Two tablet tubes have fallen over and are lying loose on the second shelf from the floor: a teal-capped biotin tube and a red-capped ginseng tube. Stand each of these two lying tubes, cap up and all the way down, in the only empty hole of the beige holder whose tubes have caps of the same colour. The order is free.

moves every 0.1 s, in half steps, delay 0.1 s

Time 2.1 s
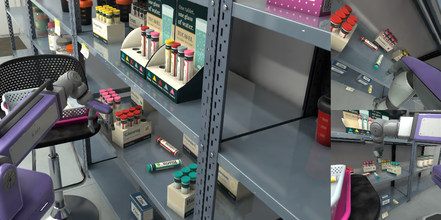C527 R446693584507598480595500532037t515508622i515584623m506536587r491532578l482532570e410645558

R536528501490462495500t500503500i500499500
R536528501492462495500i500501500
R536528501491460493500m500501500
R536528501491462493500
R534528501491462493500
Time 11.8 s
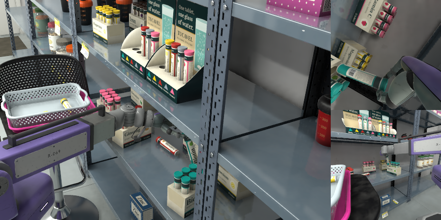C527 R524684564579521442560500580009t516524622i516565623m507532572r492529565l483531557e453667550

R503504490
R503504490
R503504490
R503504490
R505502492
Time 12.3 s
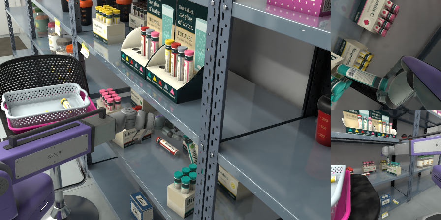C527 R525686562579521442560500580009t516524622i516565623m507532572r492529565l483531557e454669548

R505502492
R505502492
R505502490
R505502492
R505502492
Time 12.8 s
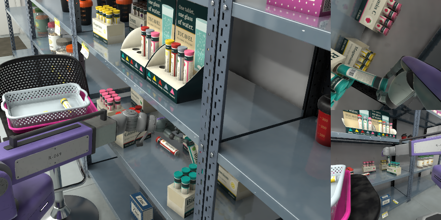C527 R526687560579521442560500580009t516524622i516565623m507532572r492529565l483531557e455670547

R505502492
R503506494
R502508496
R498508500
R492506503
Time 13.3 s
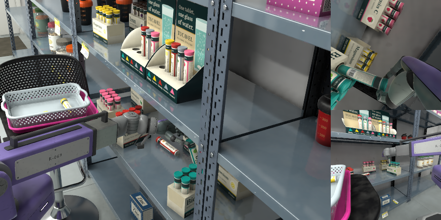C527 R527689559579521442560500580009t516524622i516565623m507532572r492529565l483531557e456671546

R490504505
R490502505
R494502503
R498504500
R502506498
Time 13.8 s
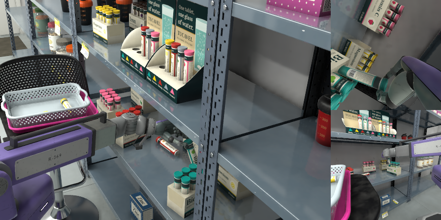C527 R525690560579521442560500580009t516524622i516565623m507532572r492529565l483531557e454672547

R502506496
R502504496
hold
hold
R521496486
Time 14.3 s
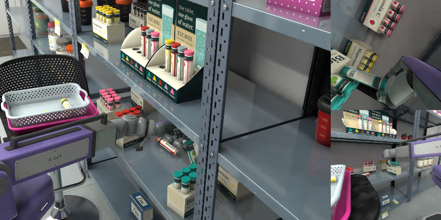C527 R526691559579521442560500580009t516524622i516565623m507532572r492529565l483531557e455673547

R544492472498500502500
R557498463
R551510465496500502500
R532528477
R513542489
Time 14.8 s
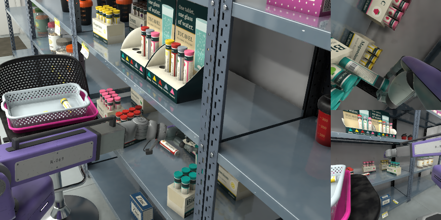C527 R537694553578521441560503580009t516524622i516565623m507532572r492529565l483531557e464674542

R500550498
R498548500
R498538500
R500524500
hold
